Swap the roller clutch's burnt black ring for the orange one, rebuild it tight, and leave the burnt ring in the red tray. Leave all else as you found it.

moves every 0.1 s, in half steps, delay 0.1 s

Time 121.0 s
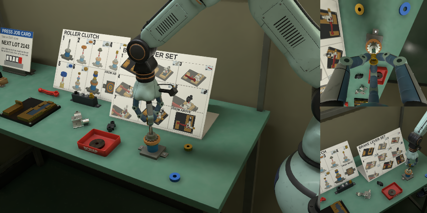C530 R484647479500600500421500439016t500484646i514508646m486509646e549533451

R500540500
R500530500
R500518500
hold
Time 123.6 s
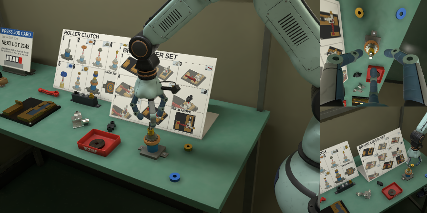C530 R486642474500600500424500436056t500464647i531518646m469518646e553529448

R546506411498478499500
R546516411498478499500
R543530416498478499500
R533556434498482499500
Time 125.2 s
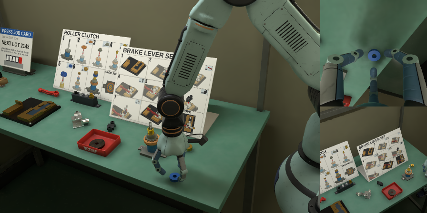C530 R501674444500600500443500418050t500467647i529517646m471517646e542535439

R500518500t500502500
R500510500t500502499i497498499m503498499
R500504500
Rt500502500
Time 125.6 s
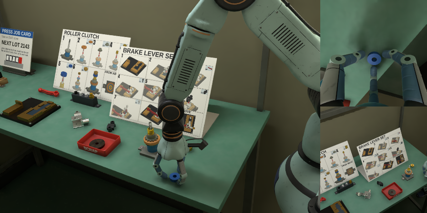C530 R501677444500600500443500418044t500470646i526515646m474515646e541536440

Rt500501500
Rt500503501i498499501m502499501
Rt500504500
Ri498499501m502498501
Rt500505500i496498500m504498500
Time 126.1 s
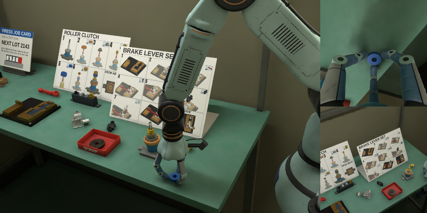C530 R501677444500600500443500418038t500474646i524514646m476514646e541536440

Ri496498500m504498500
Rt500504500i496498500m504498500
Rt500504500i496498500m504498500
Rt500502499i498498499m502499499
Rt500505498i493495497m507496497
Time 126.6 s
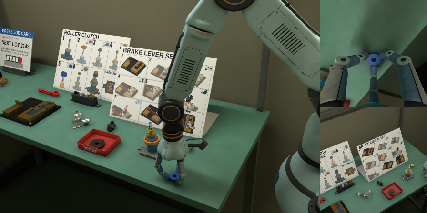C530 R501677444500600500443500418030t500478647i521512647m480512647e541536440

Rt500509496i488493494m512493494
R500496500t500510495i486492493m513492493
R500476500i487493494
R500450500t500510496m512493494
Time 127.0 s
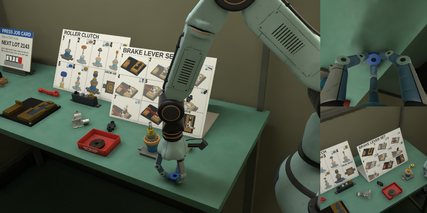C530 R501676444500600500443500418027t500479646i519511646m481511646e541536440

R500424500
R499406502
R497398507498502499500
R492400518498504499500
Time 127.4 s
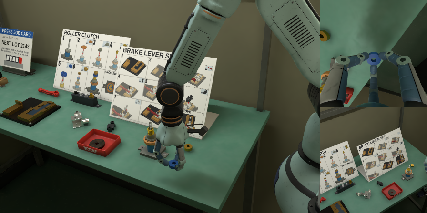C530 R501658444499600500443500418027t500479646i519511646m481511646e556525437

R481422542501510498500
R465444565501518498500
R457474584501522498500
R453496591500524500500
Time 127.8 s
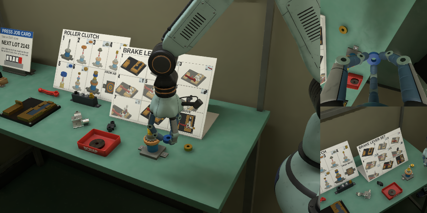C530 R497643452500600500437500422027t500479646i519511646m481511646e560522439

R453506593500524500500
R455506587500522500500
R465506565502518501500
R477504544502512501500i488492494m511492495
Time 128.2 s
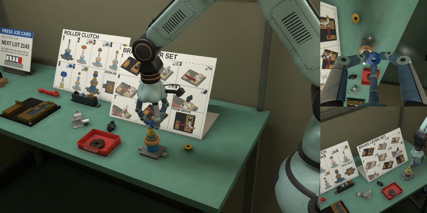C530 R487643472500600499425500434027t500479646i519511646m481511646e553529448

R489502524502506501500
R496500509
hold
hold
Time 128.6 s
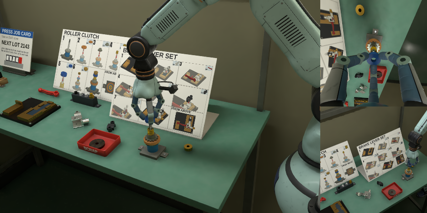C530 R484643479500600500421500439027t500479646i519511646m481511646e550532451

hold
R498502499
R498506499
R500508500
R500510500
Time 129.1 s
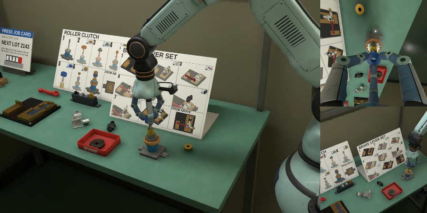C530 R484644479500600500421500439027t500479646i519511646m481511646e550532451

R500510500
R501512498
R501512498
R500512500
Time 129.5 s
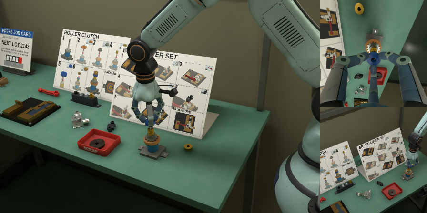C530 R484647479500600500421500439027t500479646i519511646m481511646e549533451

R500510500
R500510500
R500512500
R502512501
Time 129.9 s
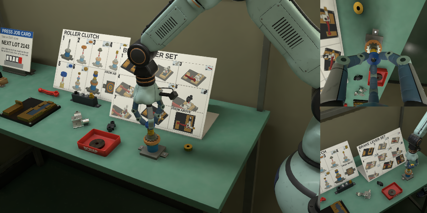C530 R484649479500600500421500439027t500479646i519511646m481511646e548534451

R500510500
R500510500
R500508500
hold
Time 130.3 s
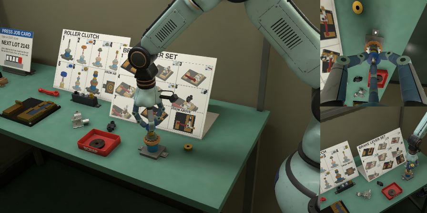C530 R484651479500600500421500439027t500479646i519511646m481511646e547535452

hold
Rt500508497i491494496m508494496
Rt500503499i497498499m503498499
Rt500499500i501501500m499501500
Rt500497500i503502500m497502500
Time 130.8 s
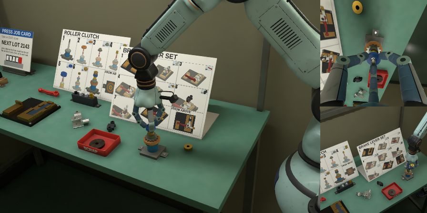C530 R484652479500600500421500439028t500479646i519511646m481511646e547535452

Rt500495500i504502500m496502500
Rt500488500i510506500m490505500
Rt500490500i508504500m492504500
hold
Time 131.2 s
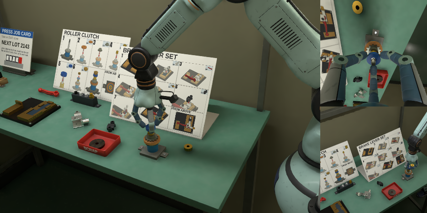C530 R484652479500600500421500439039t500472646i524514646m476514646e547535452

hold
hold
hold
R500498500
R500494500
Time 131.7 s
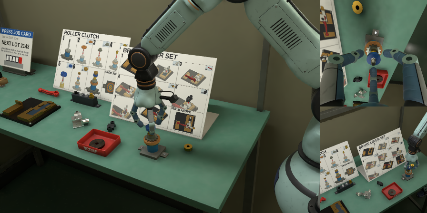C530 R484652479500600500421500439052t500466646i530517646m471517646e547535452

R500476500
R502458501
R517452501500502500500
R538460500500504500500
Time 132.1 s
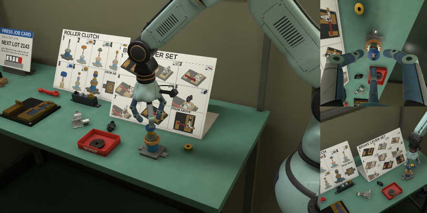C530 R484645479500600500421500439052t500466646i530517646m471517646e549533451

R564480501500508500500
R587500503498510499500
R596514503498512499500
R591528503501512498500
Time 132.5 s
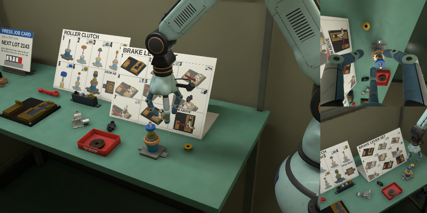C530 R500642479499600500417499444052t500466646i530517646m471517646e559525449

R574554501501508498500
R551578499499504497500
R526590501
R509590500500502500500
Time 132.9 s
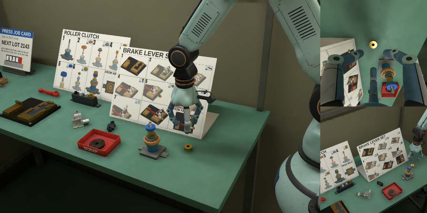C530 R515658479500600499414500449052t500466646i530517646m471517646e560526453

R503572499
R502548501
R500524500
hold
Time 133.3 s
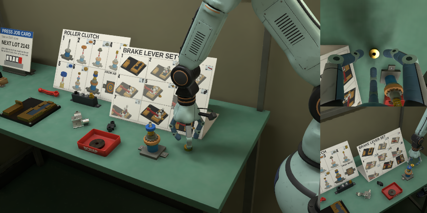C530 R515670479500600500414500450052t500466646i530517646m471517646e553532457

hold
hold
R500514500t500504500i496498500m504498500
R500528500
R500530500t500504500
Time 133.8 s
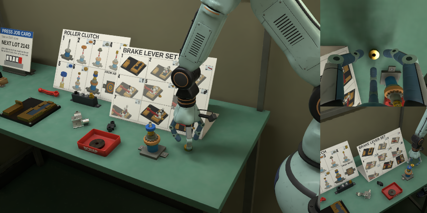C530 R515672479500600500414500449049t500468646i528516646m472516646e551534458

R500524500t500501500i499500500m501500500
R502514501t500502500i498499500m502499500
Rt500502500
R500500500i498499500m502499500
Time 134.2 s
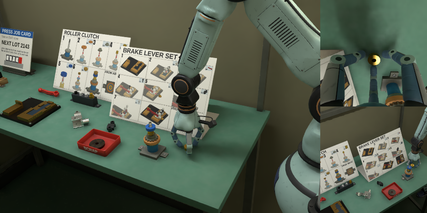C530 R515676479500600500414500450044t500470646i526515646m474515646e549536459

Rt500499500i501500500m499500500
Rt500503499i496498499m504498499
Rt500504500i497498500m503498500
hold
Rt500503501i497499501m503499501
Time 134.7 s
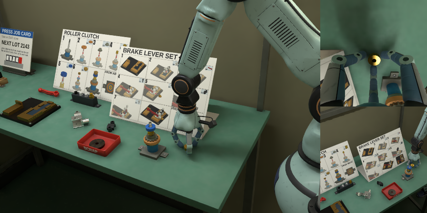C530 R515676479500600500414500450036t500474646i523513646m477513646e549536459

Rt500504501i497498501m503498501
Rt500504500i496498500m504498500
Rt500505500i496497500m504497500
Rt500506500i499500500m505497500
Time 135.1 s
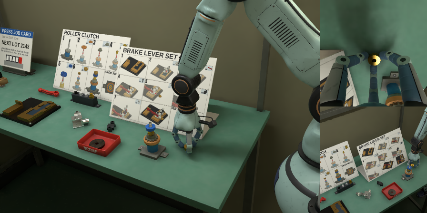C530 R515676479500600500414500450029t500478647i520511647m481511647e549536459

Rt500501500i499499500m501500500
Rt500505498i493496497m506497497
Rt500508495i488493494m510494494
Rt500508496
R500496500500498500500i490494495
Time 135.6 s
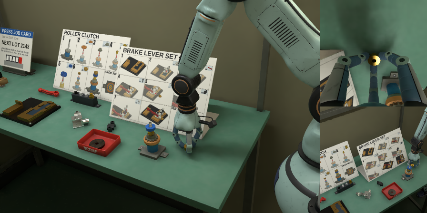C530 R515676479500600500414500450024t500480646i518511646m483510646e549536459

R500478500500484500500t500507497m509495496
R500454500500466500500
R500428500500448500500
R500410500501434498500
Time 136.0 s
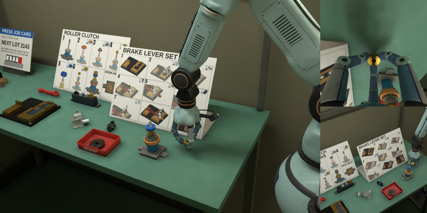C530 R515669479500600500424500435024t500480646i518511646m483510646e552533457

R496404500501424498500t500509496i489493494m511494494
R487406499500418500500t500510496i487492494m512493494
R470420499500410500500t500510495i487492493m513493493
R452440500501406498500m513493494
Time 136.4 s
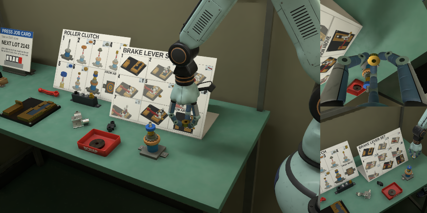C530 R513649479499600500474500403024t500480646i518510646m483510646e564523450

R432466499501404498500
R417488499500404500500
R410500498500406500500
R412504499500412500500
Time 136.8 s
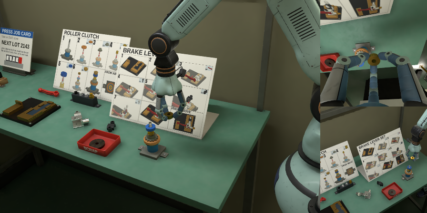C530 R497642479500600500546500411024t500481646i518510646m483510646e560524449

R434506500500432500500
R456504499499456502500
R478502499499476502500
R494500499
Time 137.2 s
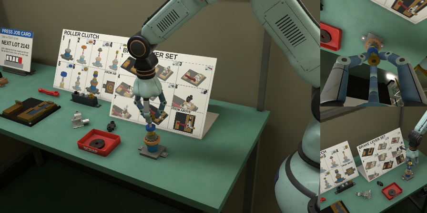C530 R484643479500600500580500440024t500481646i518510646m483510646e551531450

hold
hold
R500500500
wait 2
R500502500
R500506500
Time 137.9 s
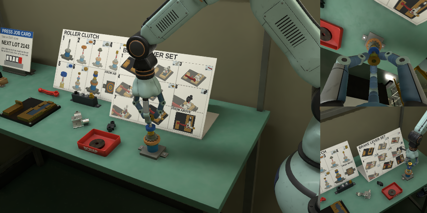C530 R484643479500600500581500441024t500481646i518510646m483510646e550532451

R500510500
R500510500
R500510500
R500510500
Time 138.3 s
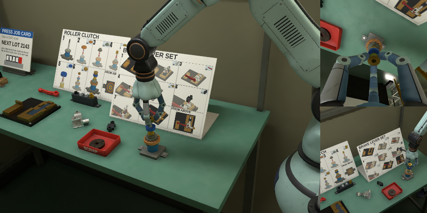C530 R484645479500600500581500441024t500481646i518510646m483510646e549532451

R500510500
R500508500
R500506500
hold
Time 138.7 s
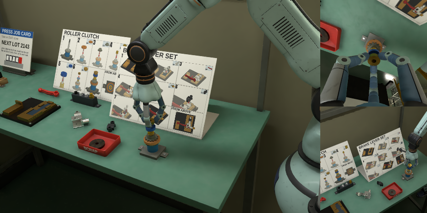C530 R484647479500600500581500441024t500481646i518510646m483510646e548533451

hold
R500500500500520500500
R500500500500546500500
R500500500500574500500
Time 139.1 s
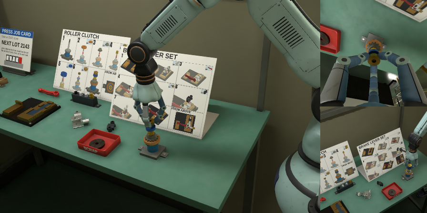C530 R484647479500600500574500432024t500481646i518510646m483510646e548533451

R499500502500596500500
R501500503500602500500
R501500503500604500500
R502500501500606500500
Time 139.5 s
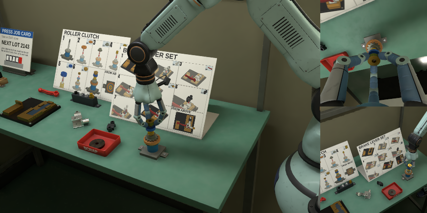C530 R484647479500600500512500401024t500481646i518510646m483510646e548533451

R502500501500606500500
R502500501500606500500
R502500501500604500500
R502500501500606500500
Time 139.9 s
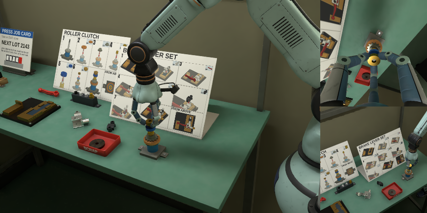C530 R484648479500600500429500429024t500481646i518510646m483510646e548533451

R502500501500606500500t500510496i486493493m512491493
R502500501500606500500
R502500501500604500500
R502500501500604500500
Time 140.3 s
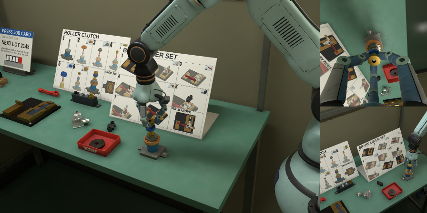C530 R484648479500600500400500492024t500481646i518510646m483510646e548533451

R502500501499606502500
R501500498499606502500
R501500498500606500500
R500500500500606500500
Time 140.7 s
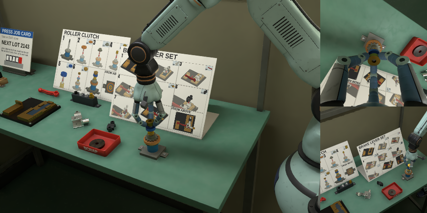C530 R484648479500600500425500566024t500481646i518510646m483510646e549533451

R500500500500606500500
R501500498499606502500
R500500500499606502500
R500500500500606500500
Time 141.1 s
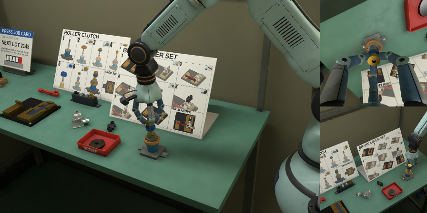C530 R484648479500600500495500600024t500480646i518510646m483509646e548533451

R500500500500606500500
R500500500500606500500
R500500500500604500500
R498500499500604500500
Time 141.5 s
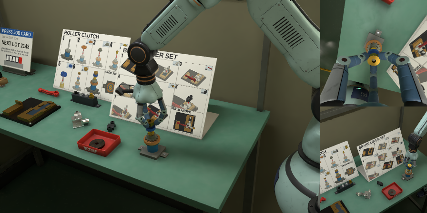C530 R484648479500600500568500573024t500480646i518510646m483509646e548533451

R498500499499606502500
R500500500499606502500
R500500500500598500500
R500500500501560498500
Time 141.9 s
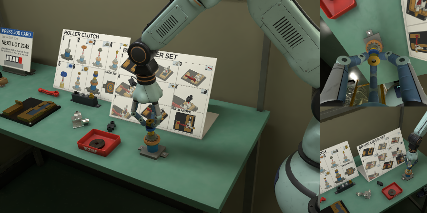C530 R484648479499600500600501502024t500480646i518510646m483509646e548533451

hold
hold
R500500500500500500500
Rt500508497i490495496m510495496
R500500500500496500500t500503499i496498499m503498499
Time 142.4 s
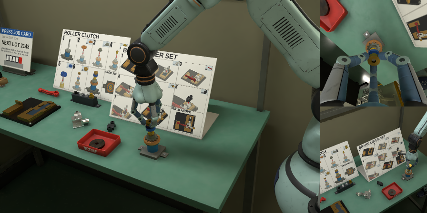C530 R484648478500600500599500484024t500480646i518510646m483509646e548533451

R500500500500486500500t500499500i501500500m499500500
R499498502500460500500t500497500i503501500m497501500
R501498503500434500500t500496500i503502500m497502500
R502498501500414500500
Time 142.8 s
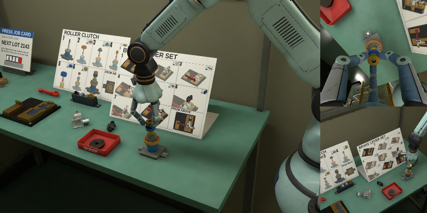C530 R484648479500600500600500506029t500478647i520511646m480510646e548533451

R500500500500404500500i501501500
R500500500500398500500t500499500m499501500
R500500500500398500500t500499500i501500500m499501500
R500500500500398500500m499501500
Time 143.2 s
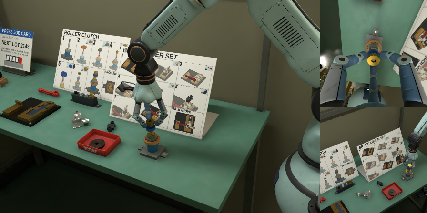C530 R484647479500600500570500571033t500475647i521513646m479512646e548533451

R500500500500396500500t500499500m499501500
R500500500500396500500
R500500500500398500500
R500500500500398500500
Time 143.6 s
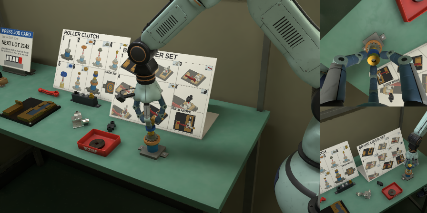C530 R484647479500600500499500600035t500474647i522513646m478512646e549533451

R500500500500398500500
R499500502501398498500
R499500502501400498500
R500500500500398500500
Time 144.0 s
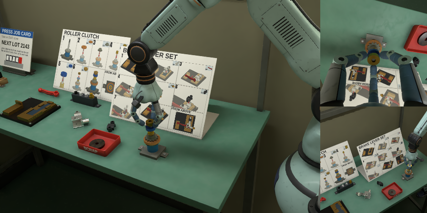C530 R484647479500600500429500570035t500474647i522513646m478513646e548533451

R500500500500398500500
R500500500500396500500
R500500500500396500500
R500500500500398500500
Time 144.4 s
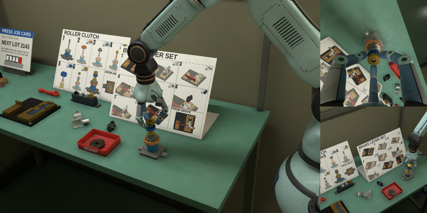C530 R484647479500600500400500500035t500474647i522513646m478513646e548533451

R500500500501398498500
R500500500501398498500
R500500500500398500500
R500500500500398500500
